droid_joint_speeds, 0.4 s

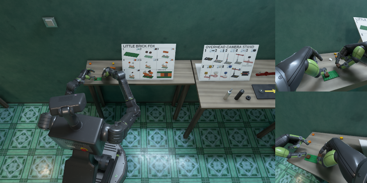R joints 51 12 -33 86 57 -69 39, 572 40 818, -16 68 -71, 96 26 3, 4, tips 15 34 124, 16 61 125, 7 44 65, -10 42 58, -21 41 52. L joints 21 12 -10 120 17 -59 43, 563 117 828, 53 -56 -63, -84 -27 -47, 16, tips 15 -25 125, 15 -69 126, 6 -43 74, -10 -40 66, -21 -39 59. Torso joints 221. Base. Camera -354 -431 2108, 54 10 -84, 19 -98 0

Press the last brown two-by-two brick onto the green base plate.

[0.00, 0.00, 0.00, 0.00, 0.00, 0.00, 0.00, 1.00, 0.000, 0.000, 0.000, 0.000, 0.000, 0.000, 0.000, 0.000, 0.000, 0.000, 0.000, 0.000, 0.000, 0.000, 0.000, -0.06, -0.04, -0.03, -0.02, -0.08, 0.07, 0.00, 0.83, 0.000, 0.000, 0.000, 0.000, 0.000, 0.000, 0.000, 0.000, 0.000, 0.000, 0.000, 0.000, 0.000, 0.000, 0.000, 0.000, 0.000, 0.000, 0.000]
